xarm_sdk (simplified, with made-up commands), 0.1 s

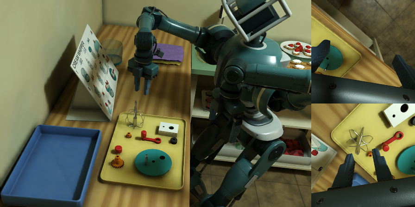R 456 -79 1046, 0 0 -100, -55 84 0, 32. L 317 270 1090, 0 0 -100, 0 100 0, 110. Base. Camera 888 940 1758, -36 -74 -57, -92 39 7
right.set_servo_cartesian([456.4, -79.4, 1045.7, -179.9, 0.1, -146.9])
right.set_gripper_position(247)
left.set_servo_cartesian([317.5, 269.9, 1089.6, -180.0, 0.0, -180.0])
left.set_gripper_position(850)
base.move(0.0, 0.0, 0.0)

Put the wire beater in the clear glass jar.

right.set_servo_cartesian([473.0, -86.3, 1023.3, -179.8, 0.8, -147.6])
right.set_gripper_position(197)
left.set_servo_cartesian([317.1, 269.9, 1089.5, -180.0, 0.0, -180.0])
base.move(-0.2, 0.0, 0.0)
